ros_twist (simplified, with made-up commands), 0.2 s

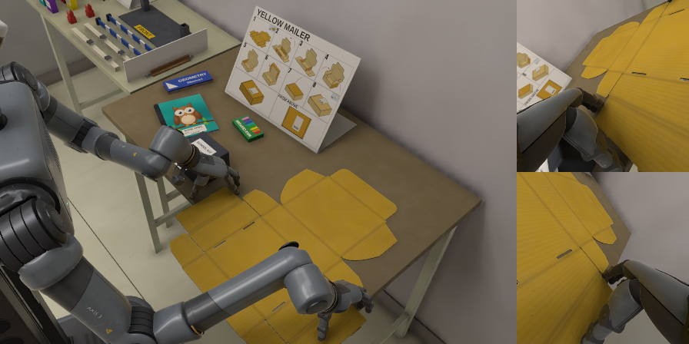R 600 -425 837, 3 -22 -98, 93 36 -5, 96, tips 17 -13 122, 29 107 123, 6 107 125, -18 107 121. L 475 34 838, -3 5 -100, -99 13 4, 96, tips 17 13 122, 29 -106 123, 6 -107 125, -13 -40 67. Base. Camera 231 -826 1833, 28 64 -72, 92 -40 0

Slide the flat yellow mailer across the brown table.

right_twist: {linear: {x: 0.000, y: 0.000, z: 0.000}, angular: {x: 0.00, y: 0.00, z: 0.00}}
right_gripper: {position: 0.096}
right_thumb: {thumb_x: 0.000, thumb_y: 0.000, thumb_z: 0.000}
right_index: {index_x: 0.000, index_y: 0.000, index_z: 0.000}
right_middle: {middle_x: 0.000, middle_y: 0.000, middle_z: 0.000}
right_ring: {ring_x: 0.000, ring_y: 0.000, ring_z: 0.000}
left_twist: {linear: {x: 0.000, y: 0.000, z: 0.000}, angular: {x: 0.00, y: 0.00, z: 0.00}}
left_gripper: {position: 0.096}
left_thumb: {thumb_x: 0.000, thumb_y: 0.000, thumb_z: 0.000}
left_index: {index_x: 0.000, index_y: 0.000, index_z: 0.000}
left_middle: {middle_x: 0.000, middle_y: 0.000, middle_z: 0.000}
left_ring: {ring_x: 0.000, ring_y: 0.000, ring_z: 0.000}
cmd_vel: {linear: {x: 0.000, y: 0.000}, angular: {z: 0.00}}
